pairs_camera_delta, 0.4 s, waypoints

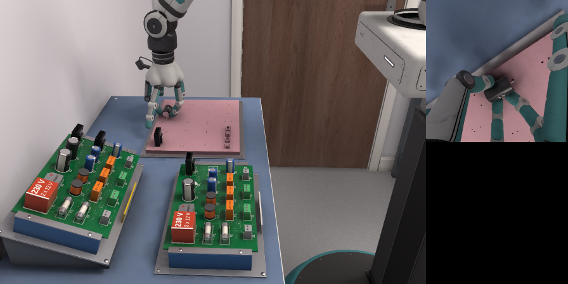R -133 -92 1137, 1 86 51, 100 2 -4, 24, tips 0 -20 146, 105 -34 136, 11 17 146, -11 16 146, -106 -34 135. Base. Camera 516, -1 -86 -51

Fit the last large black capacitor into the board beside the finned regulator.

position x=-1 y=-2 z=+0 grip=-15 thumb thumb_x=+0 thumb_y=+8 thumb_z=-4 index index_x=-7 index_y=+3 index_z=+5 middle middle_x=-3 middle_y=-5 middle_z=-2 ring ring_x=+3 ring_y=-6 ring_z=-3 little little_x=+10 little_y=+3 little_z=+7 | base forward=+0 left=+0 turn_left=+0.0
